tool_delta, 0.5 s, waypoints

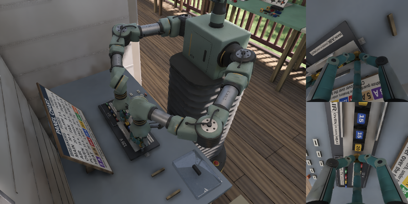R -159 813 734, 0 100 0, -99 0 -13, 12, tips 0 -14 147, 13 6 146, -11 7 146. L -60 813 575, 0 100 0, 51 0 -86, 12, tips 0 15 147, 12 -8 146, -12 -6 146. Base. Camera 901, 0 69 72, 100 1 0

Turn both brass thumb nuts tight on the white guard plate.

R499500504500499655503t500500500i500504502m497500502 L501501504500501657501t500500500i501501501m500497501 B500500500
